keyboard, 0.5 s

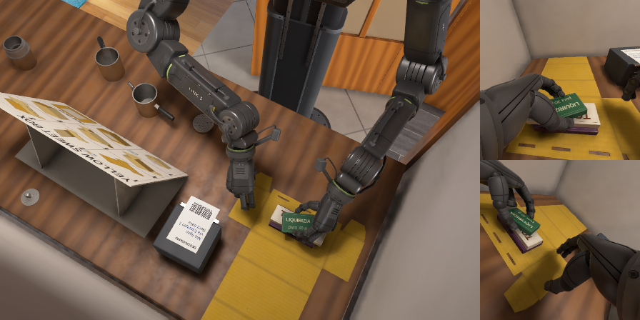R 51 919 337, 19 98 -1, -12 2 -99, 57, tips 12 5 105, 20 74 106, 5 74 105, -8 34 56, -17 33 50. L 164 929 262, -57 82 4, 8 0 100, 44, tips 12 -10 105, 20 -64 105, 6 -69 106, -8 -36 47, -18 -35 42. Base. Camera 1758, 2 91 42, 100 -3 0

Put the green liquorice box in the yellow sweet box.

L> z22 thumb 0 8 0 index -1 -18 0 middle 0 -8 0 ring 0 2 7 little 0 1 5
